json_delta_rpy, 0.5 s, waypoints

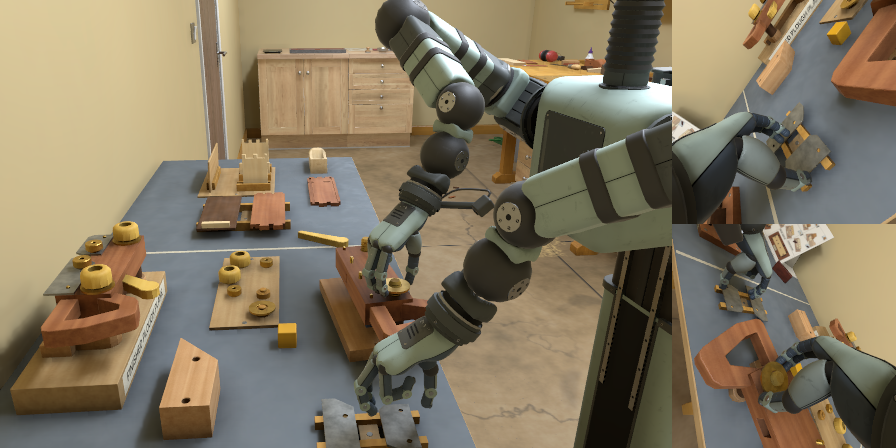R 414 36 964, 1 0 -100, 92 38 1, 40, tips 12 10 105, 20 63 105, 5 63 105, -8 34 54. L 469 222 909, -1 0 -100, -99 15 1, 53, tips 13 -6 105, 20 -72 105, 5 -72 105, -9 -34 56. Base. Camera 675 746 1357, -22 -90 -37, -97 24 0

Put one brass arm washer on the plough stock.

{"right": {"position": {"x": 0.6, "y": 0.0, "z": -4.7}, "rotation": {"roll": -0.1, "pitch": 0.1, "yaw": 0.5}, "grip": 0.53, "thumb": {"thumb_x": -0.4, "thumb_y": -0.7, "thumb_z": 0.0}, "index": {"index_x": 0.0, "index_y": 0.9, "index_z": 0.0}, "middle": {"middle_x": 0.0, "middle_y": 0.9, "middle_z": 0.0}, "ring": {"ring_x": 0.0, "ring_y": 0.0, "ring_z": -0.1}}, "left": {"position": {"x": 2.9, "y": 4.1, "z": -34.5}, "rotation": {"roll": 0.1, "pitch": 0.1, "yaw": -0.6}, "grip": 0.67, "thumb": {"thumb_x": 0.1, "thumb_y": 0.6, "thumb_z": 0.0}, "index": {"index_x": 0.0, "index_y": -0.5, "index_z": 0.0}, "middle": {"middle_x": 0.0, "middle_y": -0.5, "middle_z": 0.0}, "ring": {"ring_x": 0.2, "ring_y": 0.0, "ring_z": 0.3}}, "base": {"forward": 0.0, "left": -0.1, "turn_left": 0.0}}
